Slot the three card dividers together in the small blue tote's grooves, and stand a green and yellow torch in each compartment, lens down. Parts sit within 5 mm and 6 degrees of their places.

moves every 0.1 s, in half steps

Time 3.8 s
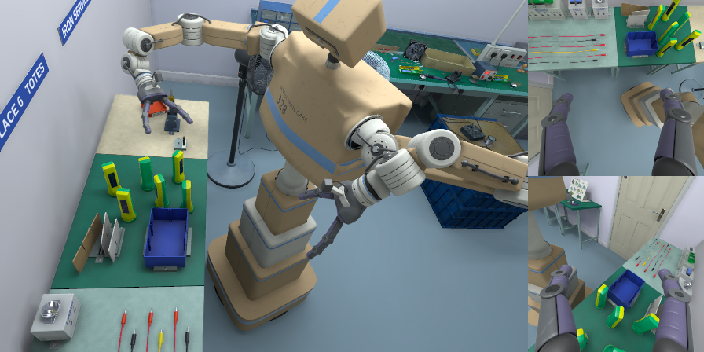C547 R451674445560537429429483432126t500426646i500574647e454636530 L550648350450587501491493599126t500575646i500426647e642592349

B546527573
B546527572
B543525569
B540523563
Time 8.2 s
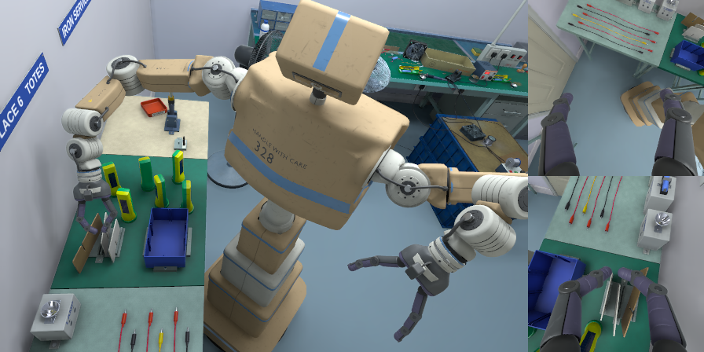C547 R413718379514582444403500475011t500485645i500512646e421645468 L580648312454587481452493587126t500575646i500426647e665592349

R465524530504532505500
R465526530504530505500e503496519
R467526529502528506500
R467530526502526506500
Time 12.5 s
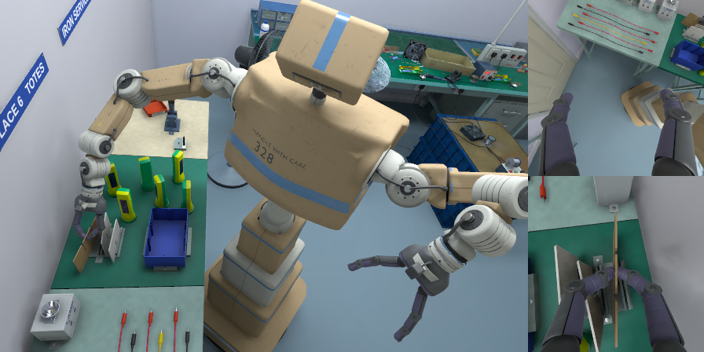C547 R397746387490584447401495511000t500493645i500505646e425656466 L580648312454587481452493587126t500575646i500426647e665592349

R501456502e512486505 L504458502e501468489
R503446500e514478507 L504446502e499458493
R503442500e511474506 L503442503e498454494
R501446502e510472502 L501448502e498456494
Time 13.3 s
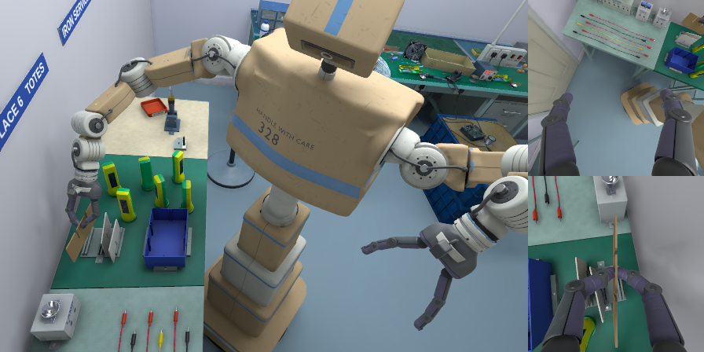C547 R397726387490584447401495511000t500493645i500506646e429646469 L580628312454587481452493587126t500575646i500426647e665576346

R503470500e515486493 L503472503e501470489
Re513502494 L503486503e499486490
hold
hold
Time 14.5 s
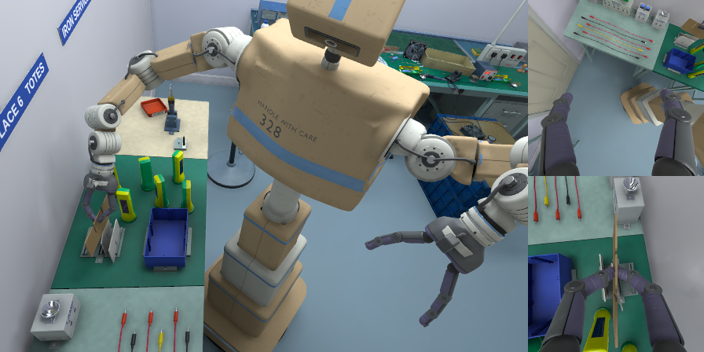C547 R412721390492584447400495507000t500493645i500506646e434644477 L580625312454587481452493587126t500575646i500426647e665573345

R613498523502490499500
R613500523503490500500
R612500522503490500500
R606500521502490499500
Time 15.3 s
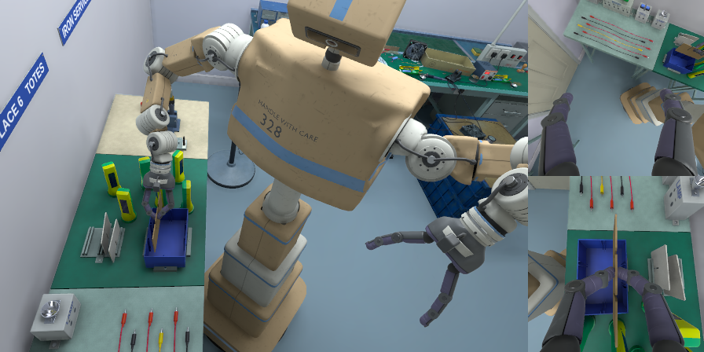C547 R451722397498586449400495496000t500493645i500506646e443647488 L581625312454587481452493587126t500575646i500426647e665573345

R543508510500496500500
R524504506
hold
hold
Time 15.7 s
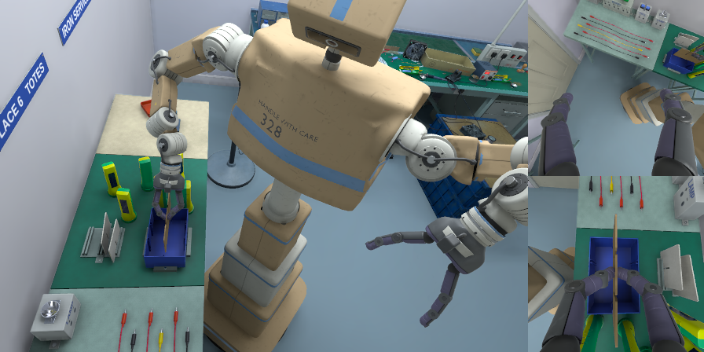C547 R458724399499586449400495494000t500493645i500505646e445649489 L581625312454587481452493587126t500575646i500426647e665573345

hold
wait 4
R501500504
hold
hold
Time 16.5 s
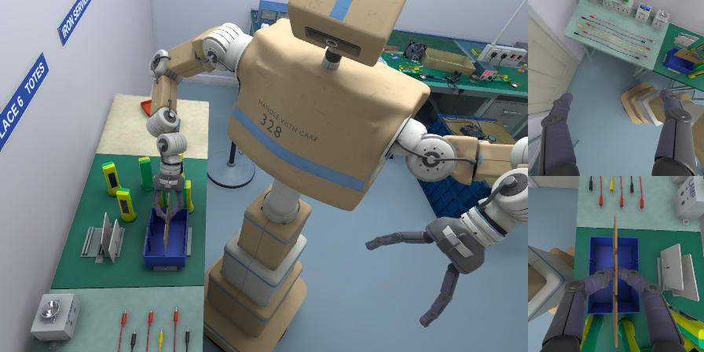C547 R458724399499586449400495494000t500493645i500506646e445649489 L581625312454587481452493587126t500575646i500426647e665573345

hold
hold
L501498502
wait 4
R498498501
R497498500501500502500
R499500498
R500506500
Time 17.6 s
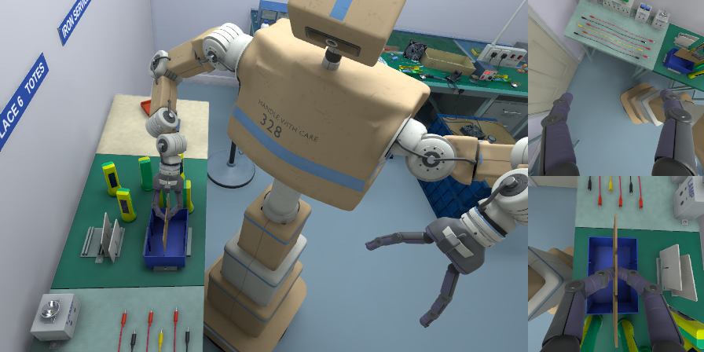C547 R458724399498586449400495494000t500493645i500506646e445650489 L581625312454587481452493587126t500575646i500426647e665573345

R501512502
R503514503
R503514503
R500512500
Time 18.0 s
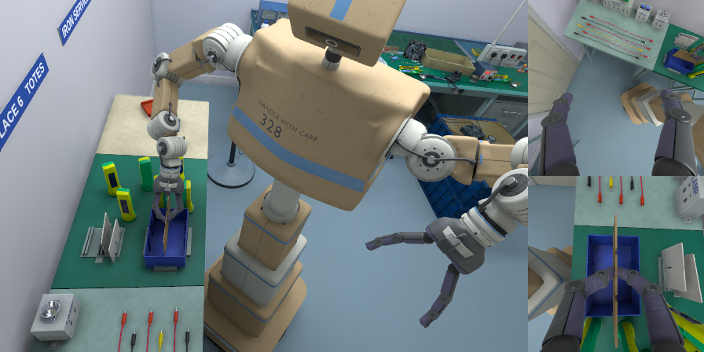C547 R458727399499586450400495494000t500493645i500506646e447651489 L581625312454587481452493587126t500575646i500426647e665573345

R502508496
R500506497
R500510500
R501514504496500501500
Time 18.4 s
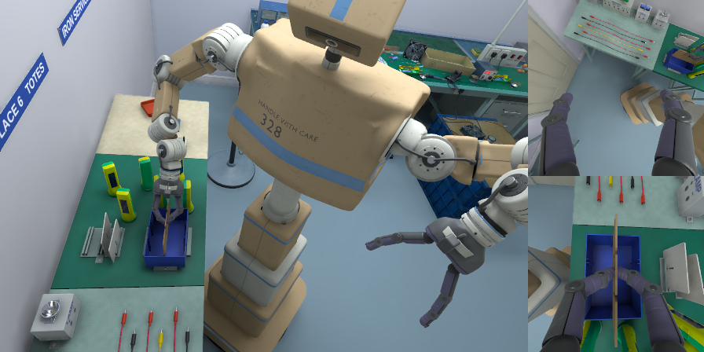C547 R458730398498586449400495494000t500493645i500506646e448652488 L581625312454587481452493587126t500575646i500426647e665573345

R502518509492500499500
R501524510
R500530506
R500536503
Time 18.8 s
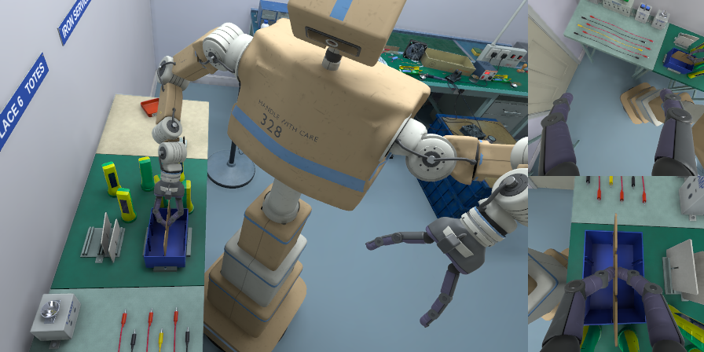C547 R458735399499584446400495494000t500493644i500506646e451654490 L581625312454587481452493587126t500575646i500426647e665573345

R500540503
R500542503
R500540503
R501534504
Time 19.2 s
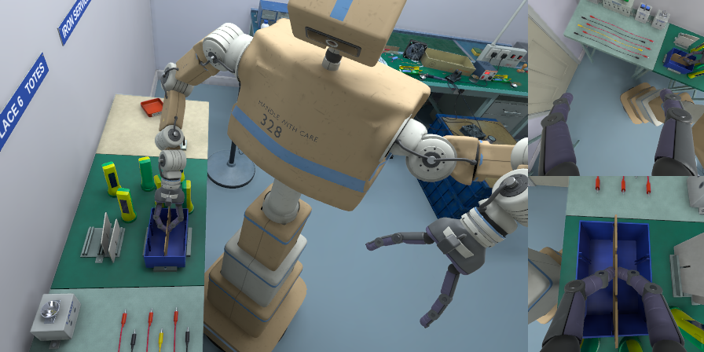C547 R458742399499584446400495494000t500493644i500506646e454658488 L581625312454587481452493587126t500575646i500426647e665573345

R501526504
R501520502
R501514502
hold
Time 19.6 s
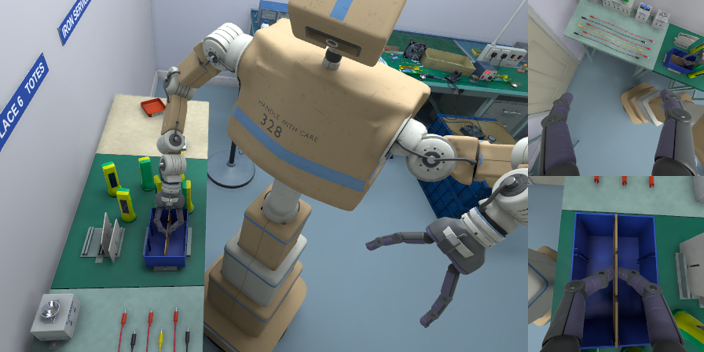C547 R458747399499584446400495494000t500493644i500506646e456660486 L581625312454587481452493587126t500575646i500426647e665573345

R500506503500500500500
R500506503
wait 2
R500502503t500511494i500481490
R501498504t500499500i500499500
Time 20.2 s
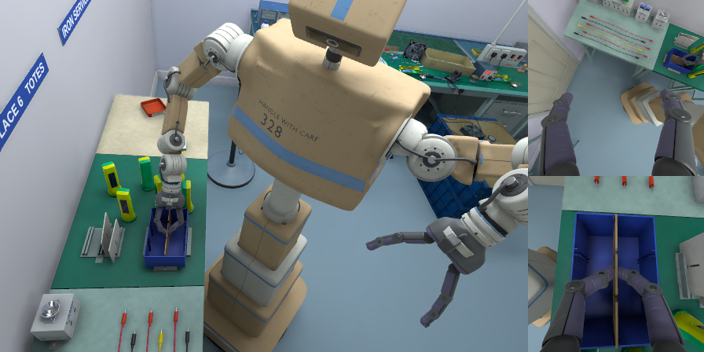C547 R458747399499584446400494494000t500493644i500506646e456660487 L581625312454587481452493587126t500575646i500426647e665573345

Rt500498500i500502500
Rt500497500i500504500
Rt500494500i500508500
Rt500492501i500508500
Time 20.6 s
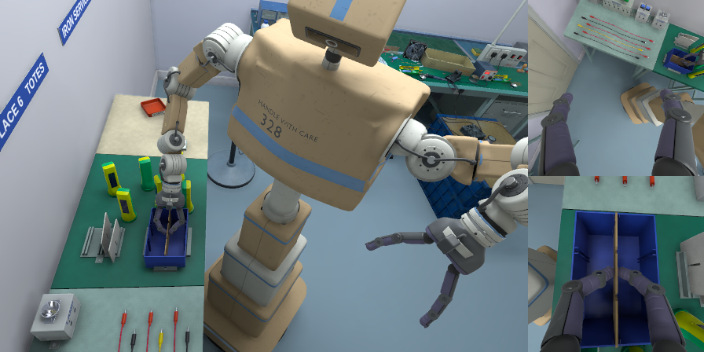C547 R458747399499584446400495494005t500489645i500510646e456660487 L581625312454587481452493587126t500575646i500426647e665573345

Rt500496501
R498492501t500498501i500503500
R500474506e485484507
R498454510e475472517
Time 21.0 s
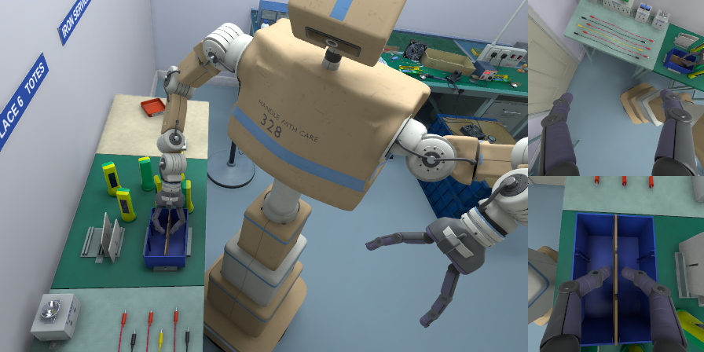C547 R458746399499584446400495494015t500484646i500516646e455658487 L581625312454587481452493587126t500575646i500426647e665573345

R486440512499498498500t500506498i500491497
R467440510500496494500t500503500i500497500
R433462508502494493500t500508497i500489496
R400486504505494493500t500499501i500502502
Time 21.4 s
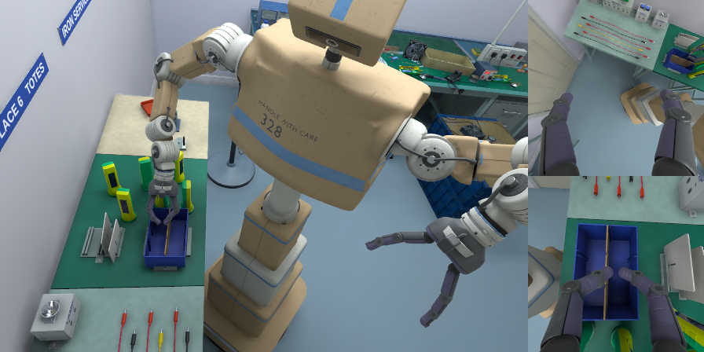C547 R451735401502584446400497492006t500488645i500511645e446650489 L581625312454587481452493587126t500575646i500426647e665573345

R382502505506494492500t500506498i500491497
R382504505506494492500t500496502i500505503
R381504506505494493500
R382502505505494493500
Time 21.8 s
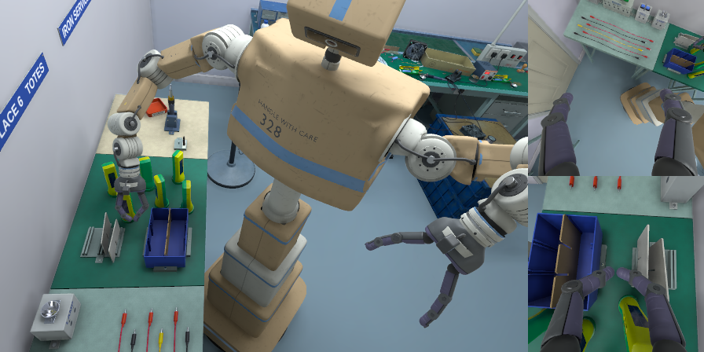C547 R426736402509586450401503487006t500488645i500510646e438647481 L580625312454587481452493587126t500575646i500426647e665573345

R395502504505494493500
R405502503506496495500i500501500
R432502504505498496500
R460498503
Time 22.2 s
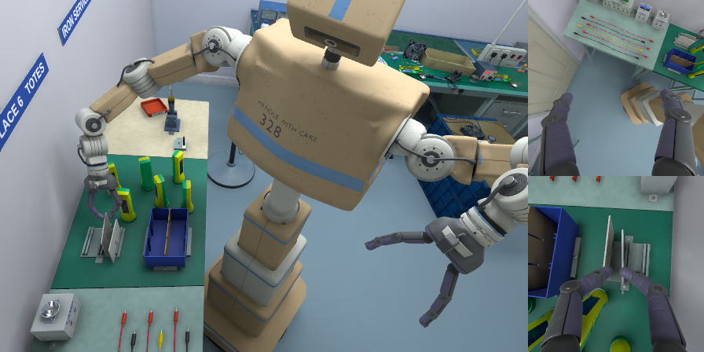C547 R407737403514587452402508484010t500486646i500513647e432646466 L580625312454587481452493587126t500575646i500426647e665573345

R483498504
hold
hold
hold
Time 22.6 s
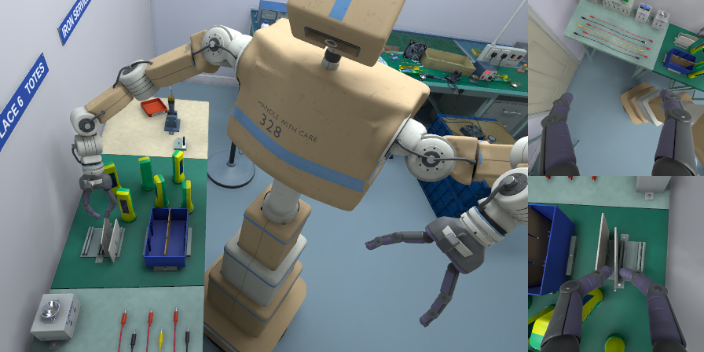C547 R405737403515587453402508484010t500486646i500513647e431645463 L580625312454587481452493587126t500575646i500426647e665573345

hold
Re493492495
R501496502500498500500e489484496
R501496502e486478499
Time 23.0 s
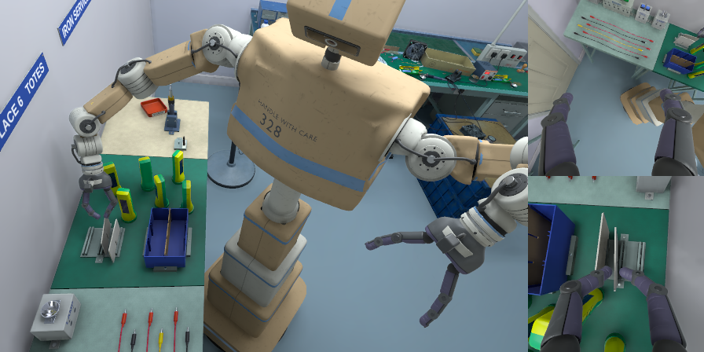C547 R405737403515587453402508484010t500486646i500513647e430644463 L580625312454587481452493587126t500575646i500426647e665573345

R501496502500500500500e486478502
R501496502e486478499
Re487478498
Re488480495
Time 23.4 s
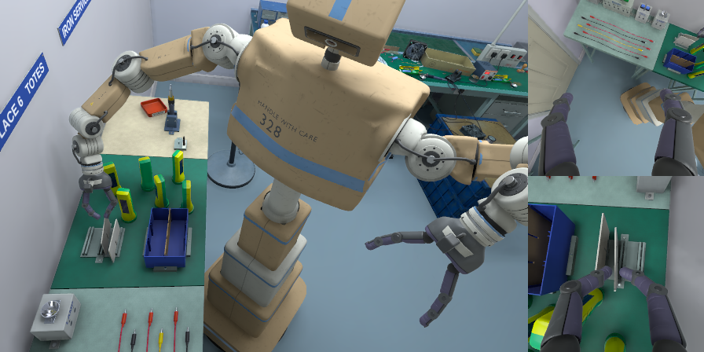C547 R405737403515587453402508484010t500486646i500513647e427639463 L580625312454587481452493587126t500575646i500426647e665573345

Re488480495
Re489480494
hold
hold
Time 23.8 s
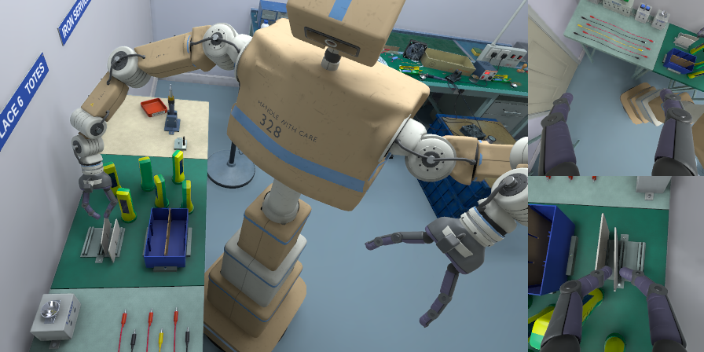C547 R405737403515587453402508484010t500486646i500513647e425636463 L580625312454587481452493587126t500575646i500426647e665573345

R503498503
hold
hold
R503510495
R506520489
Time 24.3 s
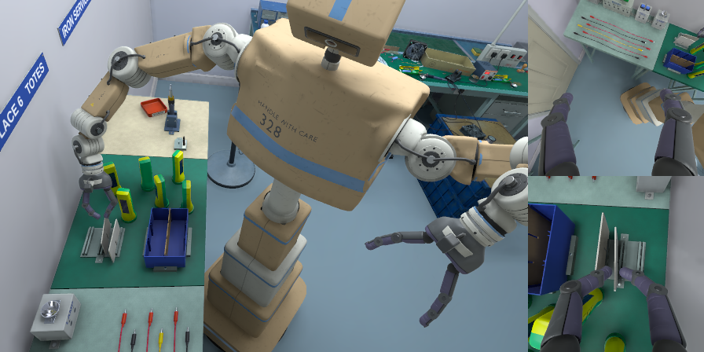C547 R405737403515587453402508484010t500486646i500513647e426636462 L580625312454587481452493587126t500575646i500426647e665573345

R508526488501500502500
R506524492
R506522492
R503520495t500505500i500495500
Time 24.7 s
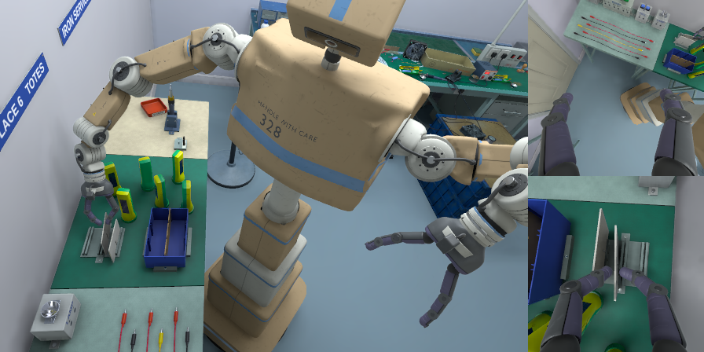C547 R406744400514587454402508484010t500486646i500513647e427641457 L580625312454587481452493587126t500575646i500426647e665573345

R503512497
R503506500t500505500i500495500
R503500503t500505500i500495500
Rt500501499i500498499
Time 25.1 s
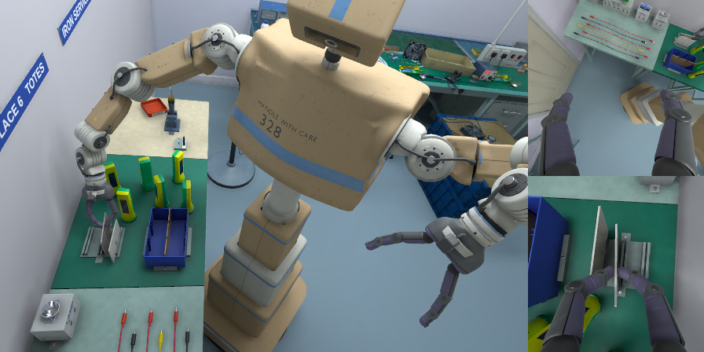C547 R406746400514587454402507484000t500491646i500508647e428642456 L580625312454587481452493587126t500575646i500426647e665573345

Rt500509495i500485492
Rt500518489i500472482
Rt500525485i500465476
Rt500523486
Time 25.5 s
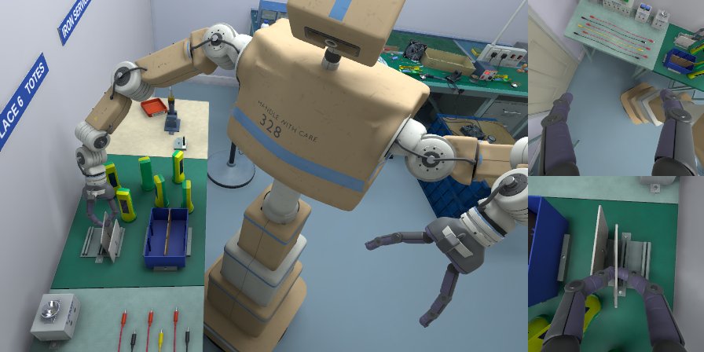C547 R406746400514587454402507484000t500493645i500506645e428642456 L580625312454587481452493587126t500575646i500426647e665573345

hold
hold
hold
R501480502
R501460502
